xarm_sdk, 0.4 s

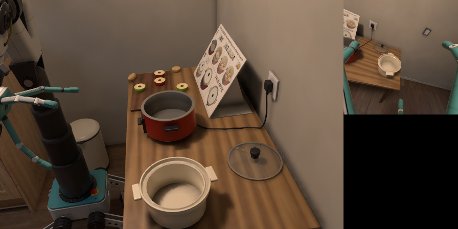R 239 -515 375, 90 -16 -40, -21 -97 -8, 175, tips 0 -125 183, 108 62 182, -108 62 182. Camera 456 -1147 807, 6 81 -58, 99 -13 -9
arm.set_servo_cartesian([238.5, -515.4, 374.9, -168.2, -66.0, -23.0])
arm.set_gripper_position(850)
arm.move_thumb(0.0, -124.9, 182.8)
arm.move_index(107.7, 62.3, 182.2)
arm.move_middle(-107.7, 62.3, 182.2)

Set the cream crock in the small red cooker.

arm.set_servo_cartesian([238.8, -515.6, 361.2, -168.3, -66.0, -22.9])
arm.move_thumb(0.0, -124.3, 183.1)
arm.move_index(107.2, 62.2, 182.5)
arm.move_middle(-107.2, 62.2, 182.5)
